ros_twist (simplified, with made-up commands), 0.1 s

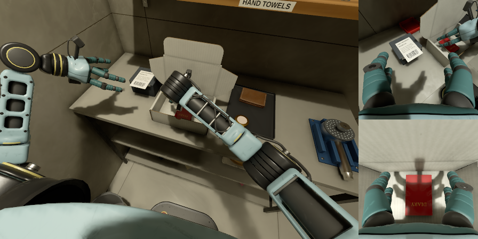R 537 107 55, 57 -3 -82, -5 -100 0, 111, tips 19 -63 132, 19 65 131, -19 65 131, -19 -65 131. L 473 369 180, 65 -50 -57, -61 -79 0, 112, tips 19 66 131, 19 -66 131, -19 -66 131, -19 66 131. Base. Head 16 54. Camera 123 23 504, 56 16 -81, 27 -96 0

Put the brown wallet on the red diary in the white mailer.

right_twist: {linear: {x: -0.020, y: -0.008, z: 0.164}, angular: {x: 0.00, y: 0.00, z: 0.00}}
right_gripper: {position: 0.112}
right_thumb: {thumb_x: 0.000, thumb_y: 0.000, thumb_z: 0.000}
right_index: {index_x: 0.000, index_y: 0.000, index_z: 0.000}
right_middle: {middle_x: 0.000, middle_y: 0.000, middle_z: 0.000}
right_ring: {ring_x: 0.000, ring_y: 0.000, ring_z: 0.000}
left_twist: {linear: {x: 0.000, y: 0.000, z: 0.000}, angular: {x: 0.00, y: 0.00, z: 0.00}}
left_gripper: {position: 0.112}
left_thumb: {thumb_x: 0.000, thumb_y: 0.000, thumb_z: 0.000}
left_index: {index_x: 0.000, index_y: 0.000, index_z: 0.000}
left_middle: {middle_x: 0.000, middle_y: 0.000, middle_z: 0.000}
left_ring: {ring_x: 0.000, ring_y: 0.000, ring_z: 0.000}
cmd_vel: {linear: {x: 0.000, y: 0.000}, angular: {z: 0.00}}
head: {pan: 0.00, tilt: 0.00}
